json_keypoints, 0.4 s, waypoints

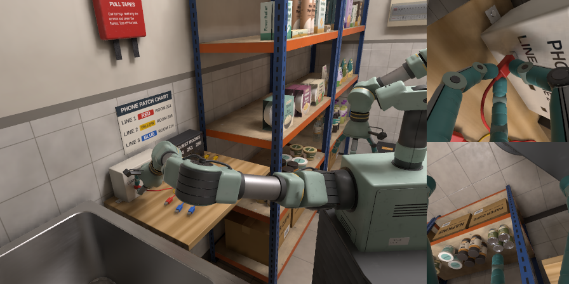R 313 -9 115, 0 0 -100, 0 100 0, 142, tips 0 -82 147, 71 41 147, -71 41 147. L 258 791 60, 40 56 -73, 42 59 69, 12, tips 0 23 146, 8 -3 146, -10 -3 147. Base. Camera -623 483 600, 92 3 -39, 1 -100 -6
{"right": {"points": [313.1, -8.7, 234.8, 313.0, -89.9, 114.9, 313.1, 72.2, 114.6], "thumb": [0.0, -81.8, 146.7], "index": [70.7, 40.8, 146.7], "middle": [-70.7, 40.8, 146.7]}, "left": {"points": [210.8, 723.9, 147.6, 265.1, 800.8, 71.4, 251.5, 781.7, 49.2], "thumb": [0.0, 23.1, 146.3], "index": [8.4, -3.3, 146.5], "middle": [-9.9, -2.9, 146.8]}, "base": [0.0, 0.0, 0.000]}

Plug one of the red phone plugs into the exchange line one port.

{"right": {"points": [313.2, -8.5, 234.7, 313.2, -89.7, 114.8, 313.3, 72.4, 114.6]}, "left": {"points": [211.8, 725.6, 147.3, 263.7, 799.1, 67.2, 255.3, 787.3, 53.4], "thumb": [0.0, 22.5, 147.1], "index": [-9.6, 1.7, 135.5], "middle": [1.8, 1.6, 140.9]}, "base": [0.1, 0.1, 0.000]}
